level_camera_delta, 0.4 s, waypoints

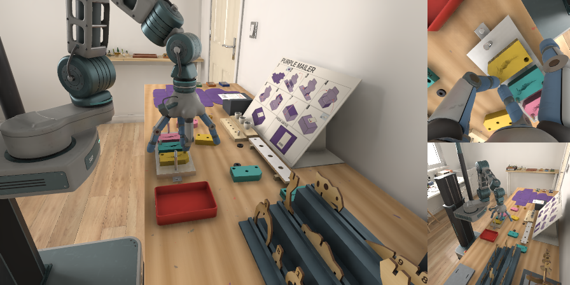R -68 326 614, 0 100 0, -33 0 94, 2, tips 0 -11 157, 98 0 155, 0 10 157, -98 0 155. Base. Camera 1186, 2 46 89, 100 -5 0

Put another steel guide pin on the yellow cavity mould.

R501508500500500500498t500509495i500500500m500485492r500500500 B500500500
